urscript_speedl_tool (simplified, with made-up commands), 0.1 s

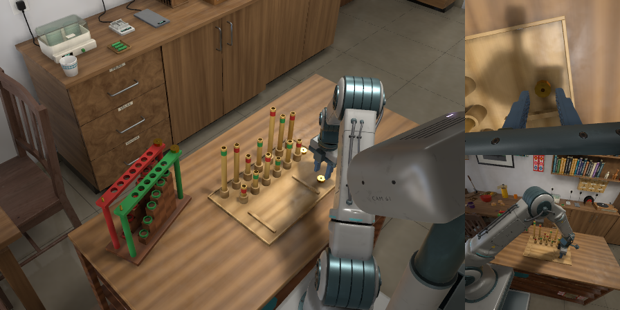R 301 1065 1033, 0 100 0, 63 0 -77, 36. Base. Camera 1119, 0 69 72, 100 0 0

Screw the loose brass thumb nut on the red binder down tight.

speedl(in_tool([-0.007, 0.008, 0.091, 0.00, 0.00, 0.00]), a=5)
rq_move(171)
set_base([0.000, 0.000, 0.00])
